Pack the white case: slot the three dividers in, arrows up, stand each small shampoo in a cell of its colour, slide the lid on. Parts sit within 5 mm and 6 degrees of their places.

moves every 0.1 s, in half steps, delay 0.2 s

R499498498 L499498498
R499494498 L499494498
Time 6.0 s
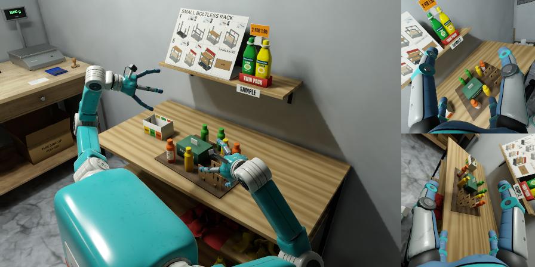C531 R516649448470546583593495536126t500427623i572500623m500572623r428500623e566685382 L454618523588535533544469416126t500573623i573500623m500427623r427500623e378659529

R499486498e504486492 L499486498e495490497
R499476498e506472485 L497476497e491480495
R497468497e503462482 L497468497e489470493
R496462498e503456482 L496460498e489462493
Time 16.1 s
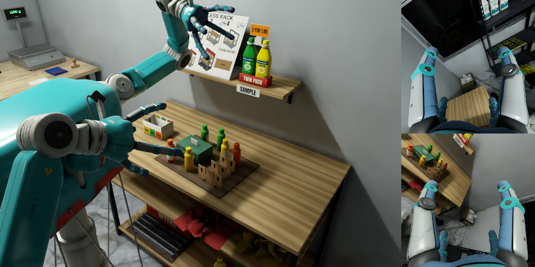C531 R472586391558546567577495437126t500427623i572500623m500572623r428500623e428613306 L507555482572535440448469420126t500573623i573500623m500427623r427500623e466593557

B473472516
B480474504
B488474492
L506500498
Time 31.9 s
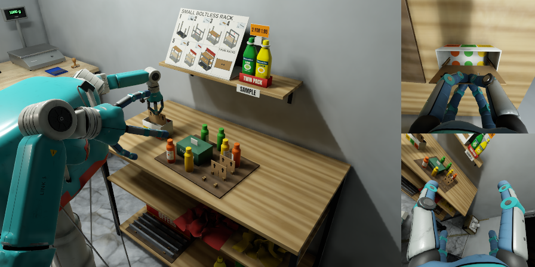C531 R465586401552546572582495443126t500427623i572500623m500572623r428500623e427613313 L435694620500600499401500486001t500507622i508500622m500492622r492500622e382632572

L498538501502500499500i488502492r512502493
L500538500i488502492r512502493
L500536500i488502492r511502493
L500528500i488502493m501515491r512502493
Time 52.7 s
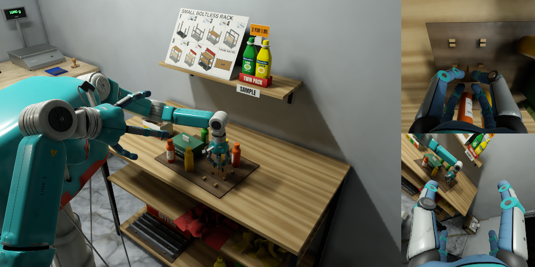C531 R465586401552546572582495443126t500427623i572500623m500572623r428500623e427613313 L516707523500600500400500495018t500515623i517500623m500483623r484500623e447652545

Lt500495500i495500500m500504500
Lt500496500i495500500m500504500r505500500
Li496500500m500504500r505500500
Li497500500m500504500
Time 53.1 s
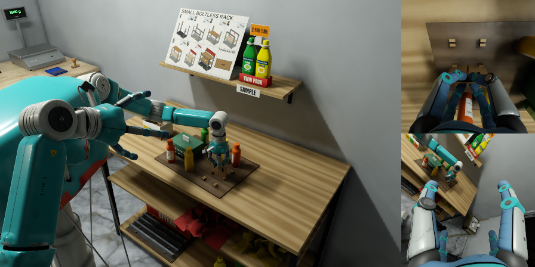C531 R465586401552546572582495443126t500427623i572500623m500572623r428500623e427613313 L516707523500600500400500495009t500510623i511500623m500487623r488500623e447652545

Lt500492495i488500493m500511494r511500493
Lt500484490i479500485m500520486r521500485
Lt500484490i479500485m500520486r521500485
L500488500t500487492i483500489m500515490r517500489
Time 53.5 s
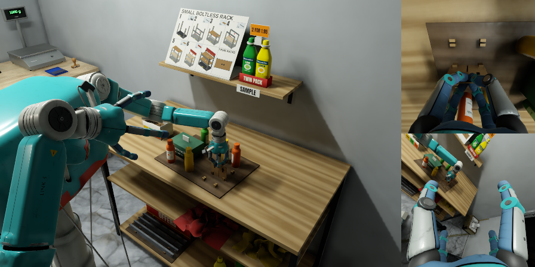C531 R465586401552546572582495443126t500427623i572500623m500572623r428500623e427613313 L516707523500600500400500495002t500507622i508500622m500492622r492500622e448652544

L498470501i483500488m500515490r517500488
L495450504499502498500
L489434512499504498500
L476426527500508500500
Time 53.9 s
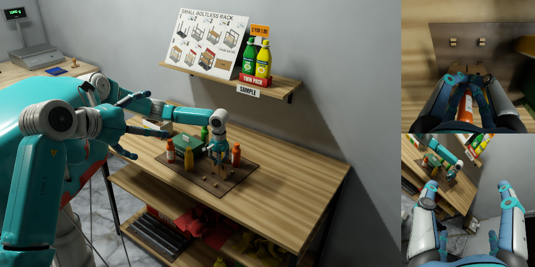C531 R465586401552546572582495443126t500427623i572500623m500572623r428500623e427613313 L516701523500600500400500496002t500507622i507500622m500492621r492500622e448650546

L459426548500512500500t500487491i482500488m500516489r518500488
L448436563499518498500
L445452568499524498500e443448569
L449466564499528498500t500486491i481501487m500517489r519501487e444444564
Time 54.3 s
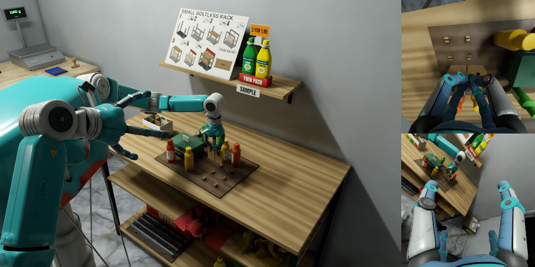C531 R465586401552546572582496443126t500427623i572500623m500572623r428500623e427613313 L510688530501600500400501503001t500507622i507500622m500492621r492500622e444646553

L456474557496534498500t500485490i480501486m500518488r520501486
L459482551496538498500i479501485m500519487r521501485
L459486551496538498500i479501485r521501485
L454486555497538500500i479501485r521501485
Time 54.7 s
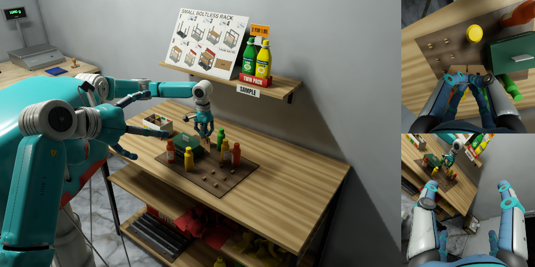C531 R465586401552546572582495443126t500427623i572500623m500572623r428500623e427613313 L499681545502600497404503529001t500507622i507500621m500492621r492500622e429634568

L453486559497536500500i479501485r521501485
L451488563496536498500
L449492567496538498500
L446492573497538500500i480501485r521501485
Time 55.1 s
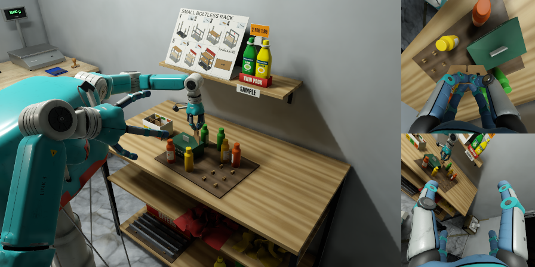C531 R465586401552546572582495443126t500427623i572500623m500572623r428500623e427613313 L490678556501600493414505551001t500507622i507500621m500492621r492500622e420630572

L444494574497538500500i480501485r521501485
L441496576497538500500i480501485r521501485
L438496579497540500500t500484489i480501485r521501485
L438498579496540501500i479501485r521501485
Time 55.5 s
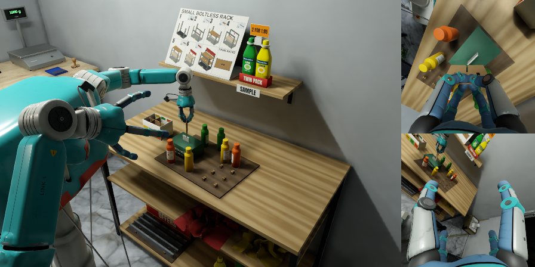C531 R465586401552546572582495443126t500427623i572500623m500572623r428500623e427613313 L476677574499599490435507575001t500507622i507500621m500492621r492500622e405625576

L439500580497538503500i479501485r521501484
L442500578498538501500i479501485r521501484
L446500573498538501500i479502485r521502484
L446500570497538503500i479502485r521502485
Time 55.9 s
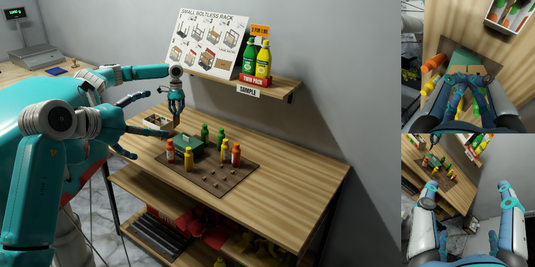C531 R465586401552546572582495443126t500427623i572500623m500572623r428500623e427613313 L463677591495599487459510591001t500507622i507500621m500492621r492500621e397622577

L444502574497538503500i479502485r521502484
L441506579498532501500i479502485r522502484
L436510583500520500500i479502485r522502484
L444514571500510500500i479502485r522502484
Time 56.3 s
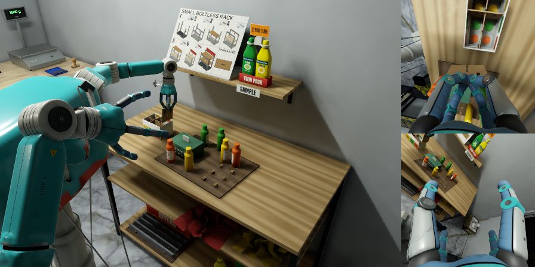C531 R465586401552546572582495443126t500427623i572500623m500572623r428500623e427613313 L450678607490599486484512598001t500507622i507500621m500492621r492500621e394620577

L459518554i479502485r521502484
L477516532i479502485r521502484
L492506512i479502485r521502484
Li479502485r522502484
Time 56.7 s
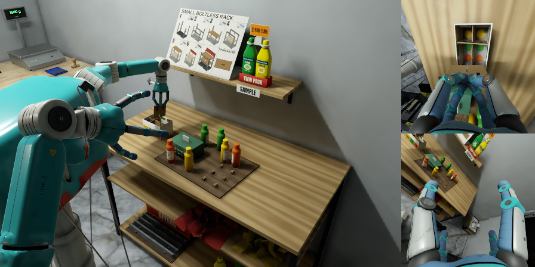C531 R465586401552546572582495443126t500427623i572500623m500572623r428500623e427613313 L441682619489598486488513598001t500507622i507500621m500492621r492500621e395620577

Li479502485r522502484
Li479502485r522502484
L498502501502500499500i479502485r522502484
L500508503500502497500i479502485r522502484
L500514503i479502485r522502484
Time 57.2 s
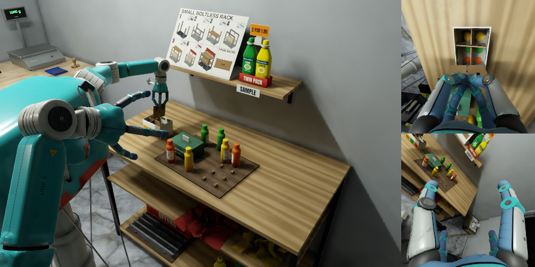C531 R465586401552546572582495443126t500427623i572500623m500572623r428500623e427613313 L441682620490599487488512599001t500507622i507500621m500492621r492500621e394620577

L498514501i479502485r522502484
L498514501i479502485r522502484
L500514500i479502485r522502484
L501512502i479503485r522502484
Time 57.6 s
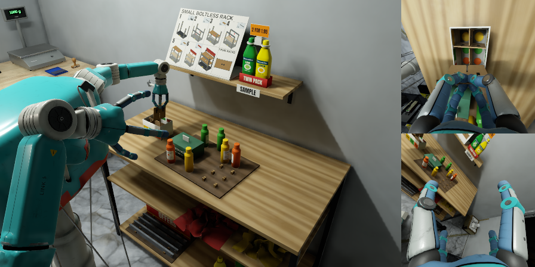C531 R465586401552546572582495443126t500427623i572500623m500572623r428500623e427613313 L441685620490599487489512599001t500507622i507500621m500492621r492500621e395622577

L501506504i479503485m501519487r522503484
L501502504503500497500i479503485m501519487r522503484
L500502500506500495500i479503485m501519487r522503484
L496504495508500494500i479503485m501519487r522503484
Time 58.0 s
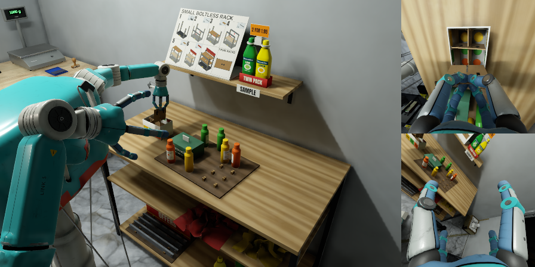C531 R465586401552546572582495443126t500427623i572500623m500572623r428500623e427613313 L441688621491599487489512599001t500507622i507500621m500492621r492500621e396623577

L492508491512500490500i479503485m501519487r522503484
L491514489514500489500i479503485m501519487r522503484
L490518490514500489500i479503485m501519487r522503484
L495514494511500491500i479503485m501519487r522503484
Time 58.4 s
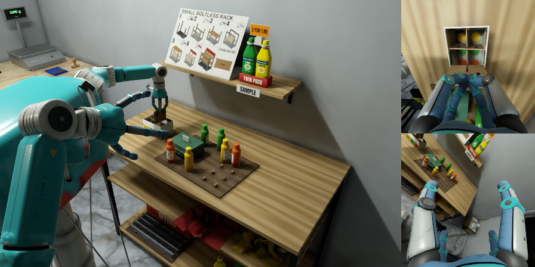C531 R465586401552546572582495443126t500427623i572500623m500572623r428500623e427613313 L440690619497600496490504599001t500507622i507500621m500492621r492500621e387625575

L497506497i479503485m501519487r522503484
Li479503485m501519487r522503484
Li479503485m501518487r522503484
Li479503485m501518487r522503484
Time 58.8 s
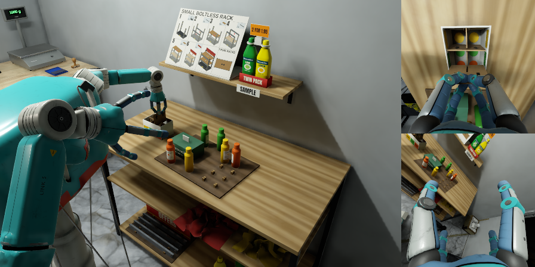C531 R465586401552546572582495443126t500427623i572500623m500572623r428500623e427613313 L440692618501600501490499599001t500507622i507500621m500492621r492500621e383626574

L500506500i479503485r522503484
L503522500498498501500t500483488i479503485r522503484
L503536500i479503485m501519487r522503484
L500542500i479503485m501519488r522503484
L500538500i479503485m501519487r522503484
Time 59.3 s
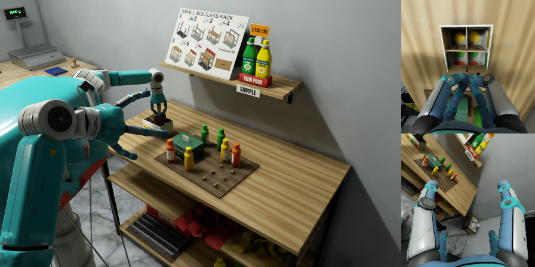C531 R465586401552546572582495443126t500427623i572500623m500572623r428500623e427613313 L440697618501600500489500599001t500507622i507500621m500492621r492500621e385628574

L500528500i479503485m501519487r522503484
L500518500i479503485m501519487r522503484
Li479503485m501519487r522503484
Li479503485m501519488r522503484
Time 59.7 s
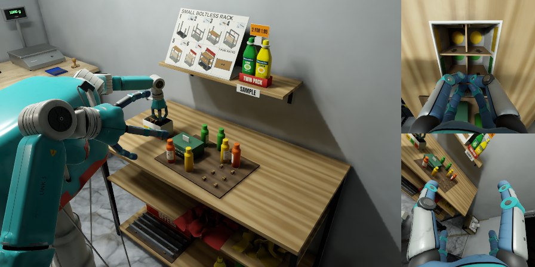C531 R465586401552546572582495443126t500427623i572500623m500572623r428500623e427613313 L440704618501600500489500599001t500507622i507500621m500492621r492500621e387632573

Li479503485m501519488r522503484
Li479503485m501519488r522503484
Lt500491494i489502493m500510494r512502492
Lt500499500i499500500m500500499r501500500
L498496501t500502500i501500500m500498500r499500500
L498494501t500503500i503500500m500497500r497500500
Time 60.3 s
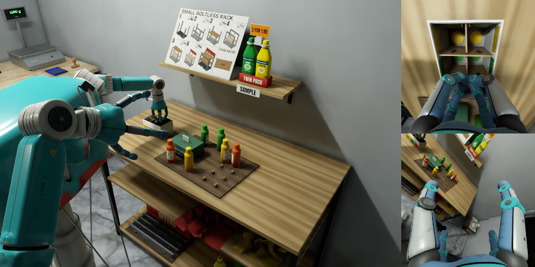C531 R465586401552546572582495443126t500427623i572500623m500572623r428500623e427613313 L440704618501600500489500599002t500507622i507500622m500492621r492500622e387632573

L499482498t500503499i503500499m500497500r497500499
L499462498t500509500i509500500m500491500r491500500
L504446492t500518501i518500501m500482501r483500501
L513436474500500497500t500515501i515500501m500486501r486500501
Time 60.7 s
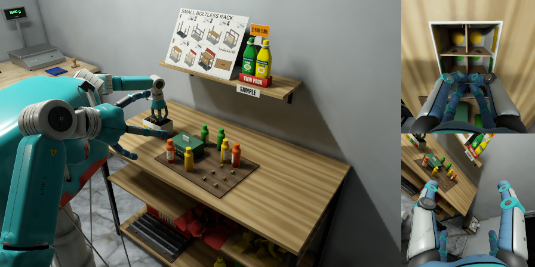C531 R465586401552546572582495443126t500427623i572500623m500572623r428500623e427613313 L440703618500600500489500599008t500510622i510500622m500489621r489500622e386631573

L522440451506500495500t500509501i510500501m500491501
L532454428509500492500m500497501r496500501
L533470427516500487500
L528480439523500481500e459518482
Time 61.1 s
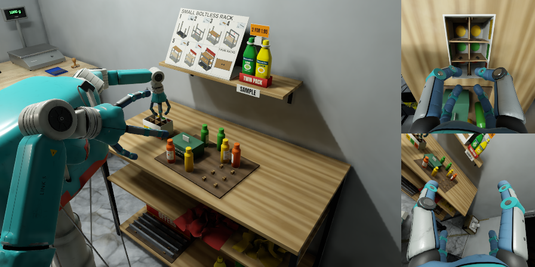C531 R465586401552546572582495443126t500427623i572500623m500572623r428500623e427613313 L443690613503600502489498599038t500526623i525500622m500475622r475500623e381626574

L522486448528498477500e457538473
L522488451529498476500e462538472
L524490450529500476500
L524492444529500476500
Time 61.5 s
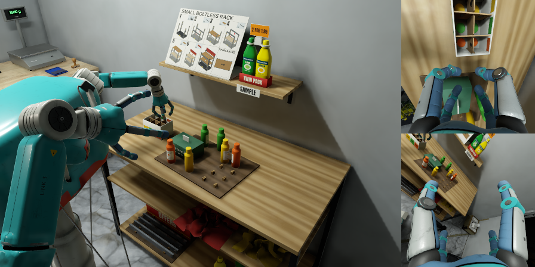C531 R465586401552546572582495443126t500427623i572500623m500572623r428500623e427613313 L450685598517596522487480597039t500526623i525500623m500474623r474500623e371631569

L531490434526500479500
L541488418522500482500
L548488407e542546494
L550488403497500503500e572536509
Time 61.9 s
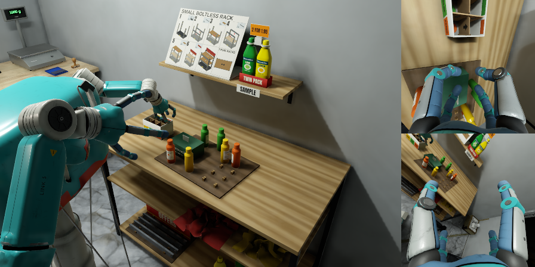C531 R465586401552546572582495443126t500427623i572500623m500572623r428500623e427613313 L456684587531587539483465592039t500526623i525500623m500474623r474500623e368636565

L548490410484500513500e593512525
L542492422475500520500
L538492433471500524500
L535492438469502525500
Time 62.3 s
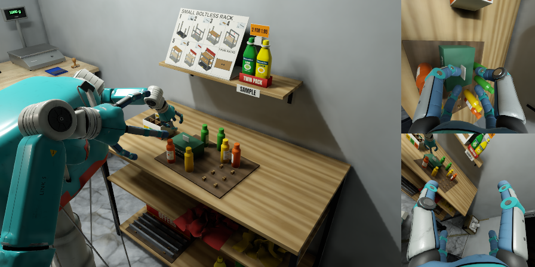C531 R465586401552546572582495443126t500427623i572500623m500572623r428500623e427613313 L468682565529588537483466593039t500526623i525500623m500474623r474500623e387643568

L531494444469502525500e581486511
L530494448468500524500e574464518
L531498444471500521500e574458515
L535502433477500519500e579468505
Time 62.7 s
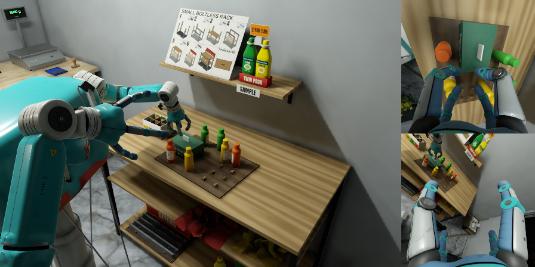C531 R465586401552546572582495443126t500427623i572500623m500572623r428500623e427613313 L475681551512598516488486598039t500526623i525500623m500474623r474500623e405640570

L534506434484500513500e570480497
L528514446491500505500e551500490
L516514466
hold
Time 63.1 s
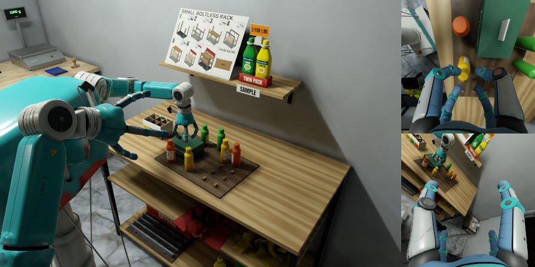C531 R465586401552546572582495443126t500427623i572500623m500572623r428500623e427613313 L482682538501600502488498599039t500526623i525500623m500474623r474500623e418635571

hold
L500498500500500500500
L500498500
hold
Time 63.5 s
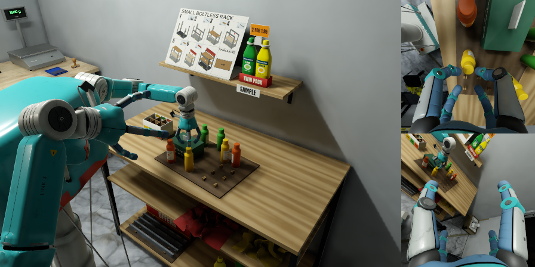C531 R465586401552546572582495443126t500427623i572500623m500572623r428500623e427613313 L484684534500600500488500599039t500526623i525500623m500474623r474500623e422637569

L497504503
L495518504
L494532505
L494538505
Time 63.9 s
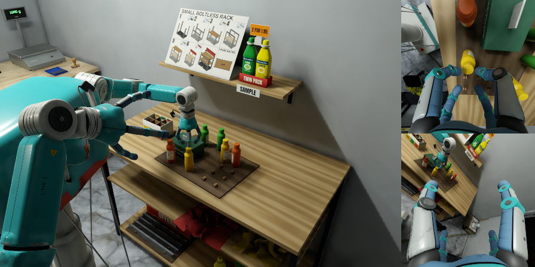C531 R465586401552546572582495443126t500427623i572500623m500572623r428500623e427613313 L484685534500600500488500599039t500526623i525500623m500474623r474500623e421637569

L497536503
L497530500
L499518498
hold
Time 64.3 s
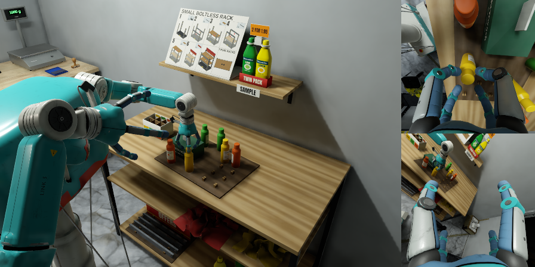C531 R465586401552546572582495443126t500427623i572500623m500572623r428500623e427613313 L483693535500600500488500599039t500526623i525500623m500474623r474500623e419640568

hold
hold
L498498501t500495500i493500500m500508500r506500500
Li491500500m500510500
Lt500495500i496500500m500505500
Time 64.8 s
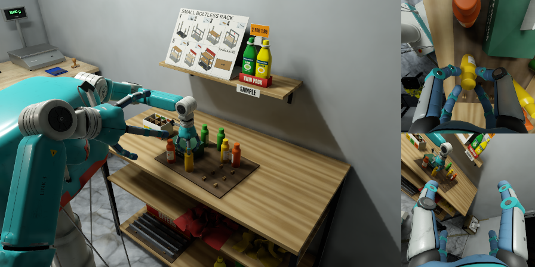C531 R465586401552546572582495443126t500427623i572500623m500572623r428500623e427613313 L483695535500600500488500599037t500525623i525500623m500475623r474500623e419641568

Lt500495500i495500500m500505500r506500500
Lt500495500m500503500r505500500
Lt500492496i488500495m500513494r513500494
Lt500484491i476500486m500525485r524500486
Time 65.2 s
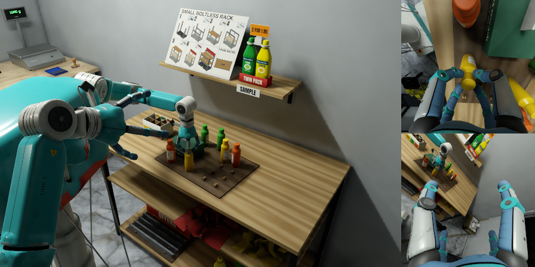C531 R465586401552546572582495443126t500427623i572500623m500572623r428500623e427613313 L483695535500600500488500599024t500519623i518500623m500481624r481500624e419641568

Lt500483490i475500484m500526483r525500484
L500484500t500485491i476500485m500525485
L498462501t500483490i474500483m500527483r526500483
L495436504500496500500t500482489i472500482m500528481r527500482
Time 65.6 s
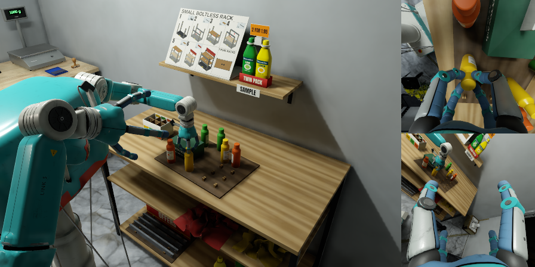C531 R465586401552546572582495443126t500427623i572500623m500572623r428500623e427613313 L483694535500600500488500599019t500517622i516500622m500484622r483500622e419640568

L490414510500492500500t500481489i471500481m500530480r529500481
L482404522500484500500t500481488i471500480r529500480e490438526
L474408534500474500500m500530479e476428530
L468420544500468500500e461428529
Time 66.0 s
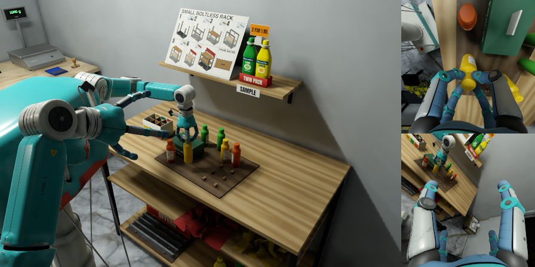C531 R465586401552546572582495443126t500427623i572500623m500572623r428500623e427613313 L481678537500600500482500598019t500517622i516500622m500484622r483500622e418631572

L465434549498466501500e452452521
L464450550498464501500e453468512
L465464549501464502500e452472511
L467472548501464502500t500480488i470500479m500531479r530500479e451474509
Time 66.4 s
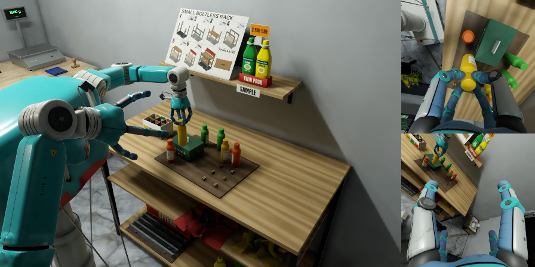C531 R465586401552546572582495443126t500427623i572500623m500572623r428500623e427613313 L474664548500600499457501590019t500516622i516500622m500484622r483500622e409620577

L465476549500464500500e453476505
L465482552500464500500e450490502
L463486556500464500500
L460490558500464500500
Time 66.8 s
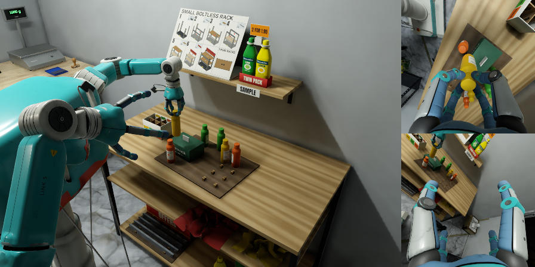C531 R465586401552546572582495443126t500427623i572500623m500572623r428500623e427613313 L467659558500600500434500575019t500516622i516500622m500484622r483500622e398616578

L457492561500464500500t500481488i471500480m500530479r529500480
L456494567500464500500
L453498569501464502500
L450502572501464502500
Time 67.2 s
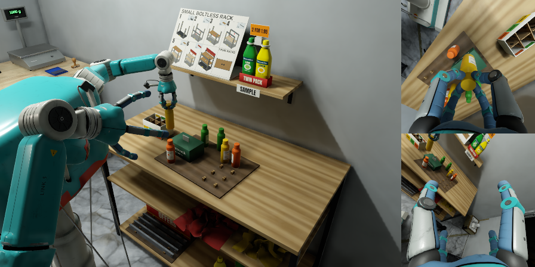C531 R465586401552546572582495443126t500427623i572500623m500572623r428500623e427613313 L458657572501600500416501555019t500516622i516500622m500484622r483500622e387619577

L448504576500464500500
L448506578500464500500
L446510580500464500500
L448512576500464500500
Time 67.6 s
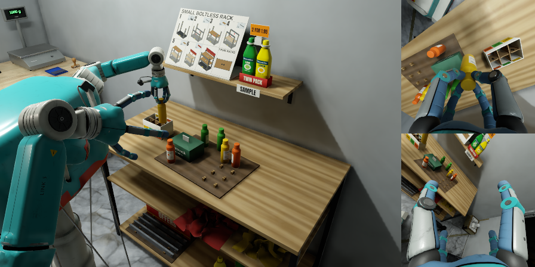C531 R465586401552546572582495443126t500427623i572500623m500572623r428500623e427613313 L447659588500600500405500530019t500516622i516500622m500484622r483500622e378621574

L451510573500466500500
L451510573500466500500
L449514577500466500500e491508495
L446518580501472502500e493508495
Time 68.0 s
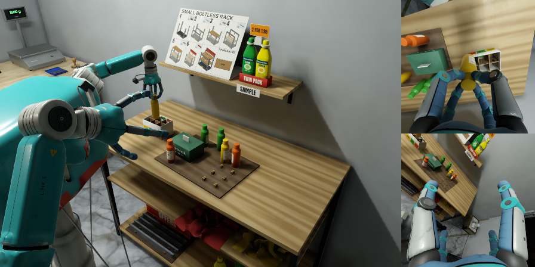C531 R465586401552546572582495443126t500427623i572500623m500572623r428500623e427613313 L435662605500600499400500503019t500516622i516500622m500484622r483500622e372622572

L446522580501482502500
L453524569
L468524549502498499500
L481518528
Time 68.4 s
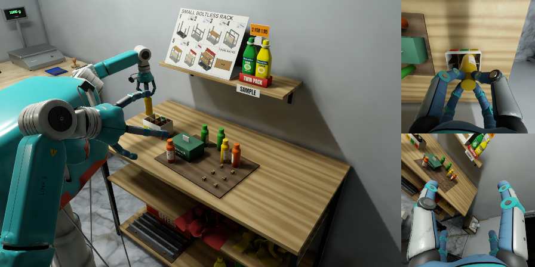C531 R465586401552546572582495443126t500427623i572500623m500572623r428500623e427613313 L424667621500600499401500489019t500516622i516500622m500484622r483500622e372623572

hold
hold
hold
L500498500
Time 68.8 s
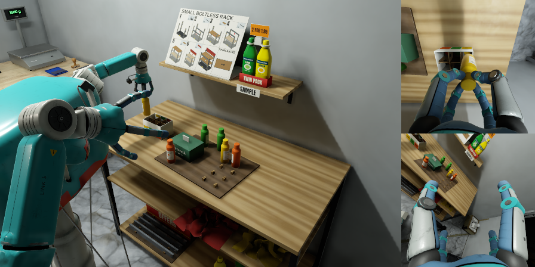C531 R465586401552546572582495443126t500427623i572500623m500572623r428500623e427613313 L421670625500600500401500489019t500516622i516500622m500484622r483500622e373623572

L500500500
L505514496
L508528494500498497500
L506530495
